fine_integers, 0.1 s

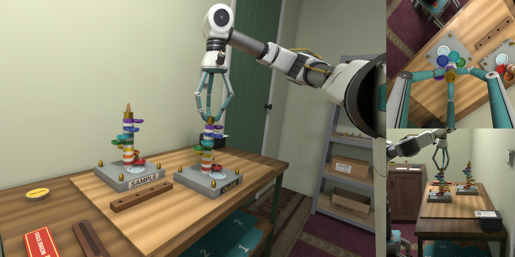R 465 -265 233, 0 0 -100, 98 19 0, 26, tips 0 -20 199, 17 9 199, -16 10 199. Base. Camera 152 290 310, 55 -81 -18, -82 -57 7
46544,-26500,23274,-19946,-24256,80,2617,0,-1973,19872,1719,902,19864,-1634,1029,19882,0,0,0

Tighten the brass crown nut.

46450,-26536,23278,-25759,-17916,76,1005,0,-809,19541,104,27,19315,-60,34,19328,10,-11,1
